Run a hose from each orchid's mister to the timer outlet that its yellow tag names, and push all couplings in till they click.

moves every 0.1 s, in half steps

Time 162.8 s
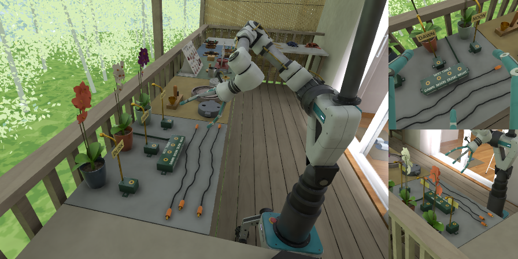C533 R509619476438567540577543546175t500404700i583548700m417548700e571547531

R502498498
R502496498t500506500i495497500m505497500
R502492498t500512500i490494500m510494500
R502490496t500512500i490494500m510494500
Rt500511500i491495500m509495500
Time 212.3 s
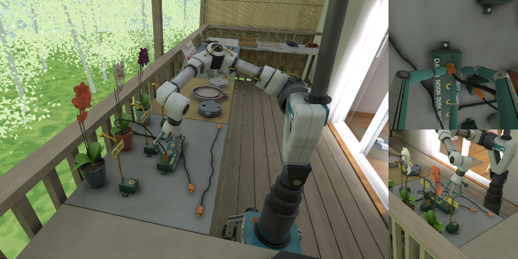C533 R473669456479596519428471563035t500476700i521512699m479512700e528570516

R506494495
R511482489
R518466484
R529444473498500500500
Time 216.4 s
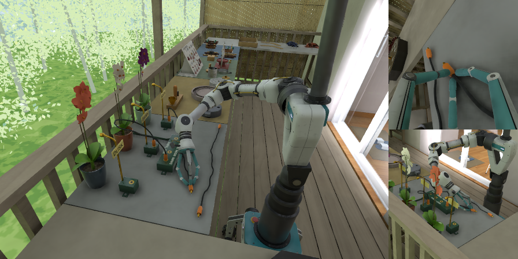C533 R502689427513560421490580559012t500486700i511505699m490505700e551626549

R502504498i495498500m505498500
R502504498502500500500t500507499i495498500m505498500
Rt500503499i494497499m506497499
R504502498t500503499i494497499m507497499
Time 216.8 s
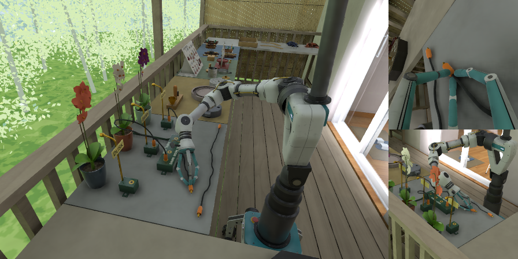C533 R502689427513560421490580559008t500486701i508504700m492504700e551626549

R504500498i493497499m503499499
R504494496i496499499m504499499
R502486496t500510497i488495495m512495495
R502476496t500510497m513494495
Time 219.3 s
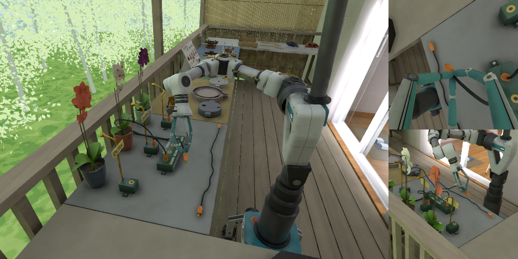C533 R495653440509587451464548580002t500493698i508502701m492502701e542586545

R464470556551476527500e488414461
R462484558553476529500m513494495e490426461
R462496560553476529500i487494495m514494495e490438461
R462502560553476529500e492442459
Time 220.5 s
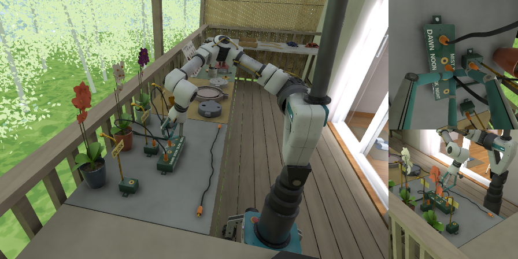C533 R476659471473593524433463565002t500493698i508502701m493502701e536564528

Rm516493493
hold
hold
R501510492
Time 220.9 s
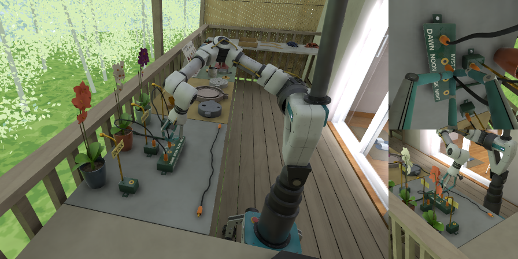C533 R476661471473593525433463565002t500493698i508502701m493502701e536565527

R501520488
R501524490
R501520494
R502514500
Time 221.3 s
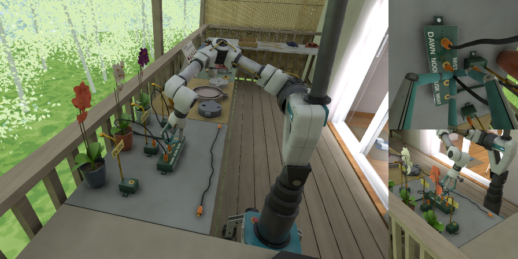C533 R476665470473593525433463565002t500493698i508502701m493502701e534567526

R502510502
R500508502
R500506502
R500508504498500498500
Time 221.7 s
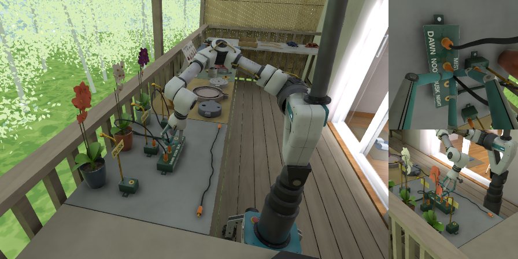C533 R475667471473593525433463565002t500493698i508502701m493502701e534568526

R500508504493500495500
R502510504491500489500t500504499i487495495m513495495
R502512502489500487500
R500516500489500487500m513494495
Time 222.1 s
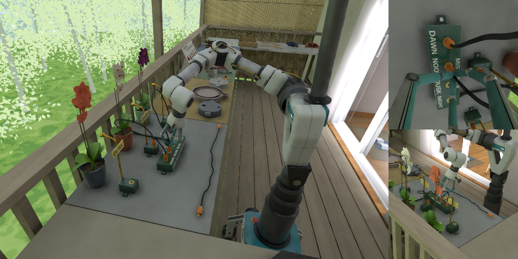C533 R476668471477595521432469566002t500494698i508503701m493503701e535570529

R500516498491500491500
R500512498495500494500
R502512498498500496500
hold
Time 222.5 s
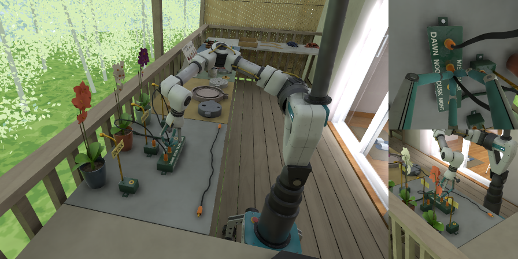C533 R476669471481597517431475568002t500494698i508503701m493503700e535572531

hold
R504514498e498506500
R506520497e498506500
R506524497
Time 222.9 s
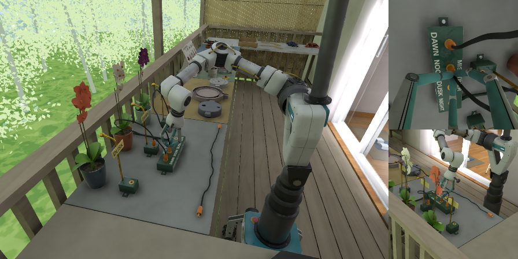C533 R476669471481597516431475568002t500494698i508503700m493503700e535572531

R504528500
R504530500
R504534500
R506530497
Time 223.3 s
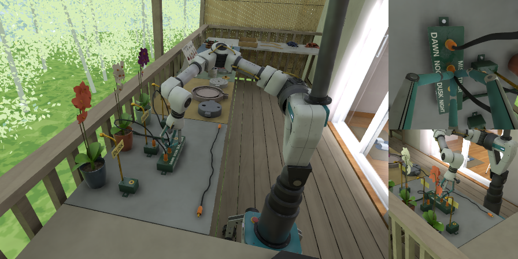C533 R476671471481597516431475568002t500495698i508505700m493505700e535572530

R506534497
R504534498
hold
R502522500
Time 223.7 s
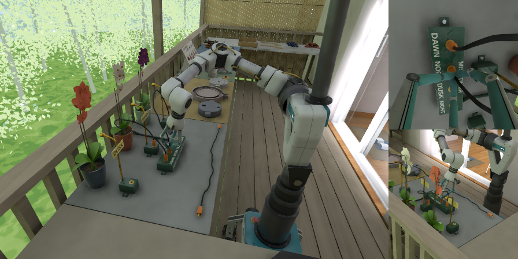C533 R476671471480597517431474568003t500496697i508506700m492506700e534573530

R502510502
R502500502
R502494502
R502492500502500500500
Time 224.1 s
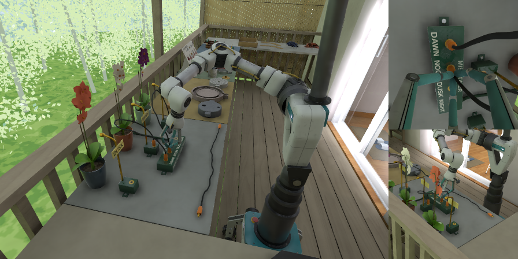C533 R476670471481597516431475568002t500494698i508503701m493503700e535572530

R504492498504500504500
hold
R504494498
hold
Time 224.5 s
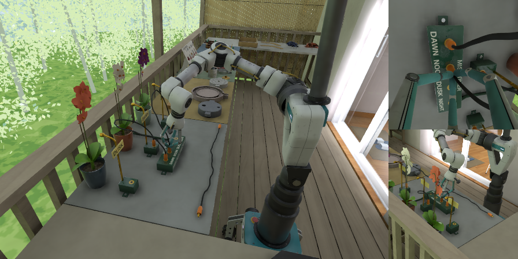C533 R476670471480596518431473567002t500493698i508502701m493503701e535571530

hold
Rt500502499i489496495m511496495
Rt500495500i498501497m501501497
Rt500486501i509507499m491507499
Rt500484501i512509499m487509499
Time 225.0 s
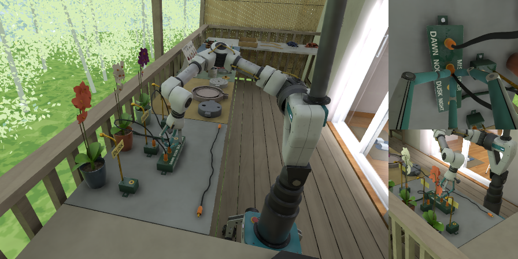C533 R476670471480596518431473567016t500483699i512506699m488506699e535571530

Ri512509500m487508501
Ri506504500m494504500
Ri501501500
hold
R504496496
R506492495
